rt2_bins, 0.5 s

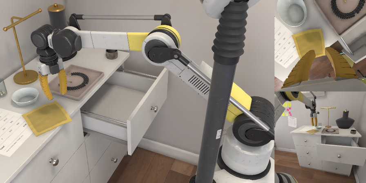R 546 548 918, -1 -1 -100, 28 -96 1, 39. Camera -542 606 1680, 76 -29 -58, -36 -93 -1

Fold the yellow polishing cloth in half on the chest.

0 130 131 122 128 128 128 167
